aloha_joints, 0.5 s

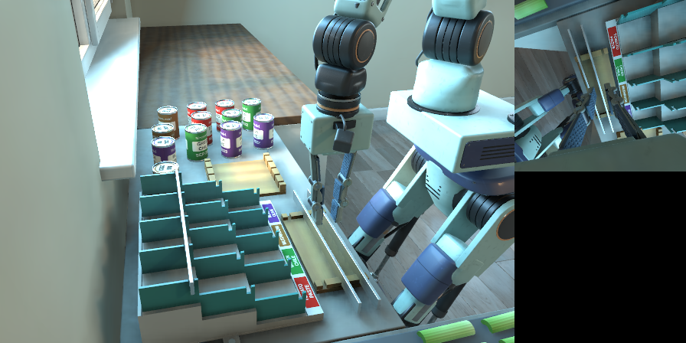R joints -34 24 -1 121 1 35 -58, 376 217 885, 0 0 -100, 100 -1 0, 22. Torso joints 341. Base. Camera 635 792 1299, -20 -85 -48, -97 23 0
[-0.585, 0.419, -0.024, 2.105, 0.009, 0.617, -1.008, 0.16, 0.341, 0.000, 0.000, 0.000]

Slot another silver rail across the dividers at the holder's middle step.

[-0.587, 0.478, -0.021, 2.124, 0.015, 0.542, -1.007, 0.16, 0.341, 0.000, 0.000, 0.000]
